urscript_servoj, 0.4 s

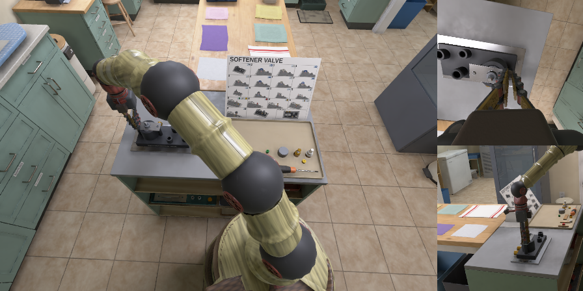R joints -27 38 20 62 0 60 -143, 683 337 124, -1 0 -100, 17 98 0, 8. Torso joints 266. Camera 45 175 861, 49 -17 -86, -32 -95 1
servoj([-0.4728, 0.6585, 0.3532, 1.0814, 0.0059, 1.0449, -2.4975])
rq_move(240)
set_torso([0.266])

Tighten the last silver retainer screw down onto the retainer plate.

servoj([-0.4814, 0.6763, 0.3442, 1.0617, -0.0046, 1.0584, -1.5409])
rq_move(241)
